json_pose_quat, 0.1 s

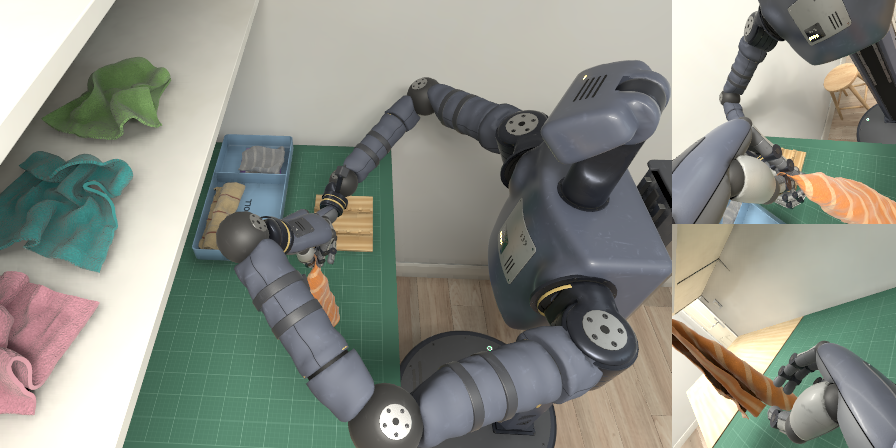R 487 -66 948, -30 92 -25, 95 31 0, 22, tips 15 29 124, 23 66 126, 6 65 126, -10 41 66, -21 39 59. L 484 55 1129, -3 -17 -98, 73 67 -14, 0, tips 11 -39 125, 23 -44 124, 7 -50 126, -10 -43 56, -22 -42 51. Base. Camera 425 547 1840, 3 -63 -78, -100 -5 0
{"right": {"position": [0.487, -0.066, 0.948], "rotation": [0.496, -0.462, -0.641, -0.359], "gripper": 0.022, "thumb": [0.015, 0.029, 0.124], "index": [0.023, 0.066, 0.126], "middle": [0.006, 0.065, 0.126], "ring": [-0.010, 0.041, 0.066], "little": [-0.021, 0.039, 0.059]}, "left": {"position": [0.484, 0.055, 1.129], "rotation": [0.019, 0.396, 0.914, -0.085], "gripper": 0.000, "thumb": [0.011, -0.039, 0.125], "index": [0.023, -0.044, 0.124], "middle": [0.007, -0.050, 0.126], "ring": [-0.010, -0.043, 0.056], "little": [-0.022, -0.042, 0.051]}, "base": [0.000, 0.000, 0.000]}

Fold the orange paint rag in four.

{"right": {"position": [0.471, -0.054, 0.947], "rotation": [0.490, -0.474, -0.629, -0.373], "gripper": 0.021, "thumb": [0.015, 0.029, 0.125], "index": [0.023, 0.065, 0.125], "middle": [0.006, 0.065, 0.125], "ring": [-0.010, 0.040, 0.067], "little": [-0.021, 0.040, 0.060]}, "left": {"thumb": [0.017, -0.057, 0.119], "index": [0.022, -0.041, 0.122], "middle": [0.006, -0.043, 0.122], "little": [-0.021, -0.042, 0.051]}}
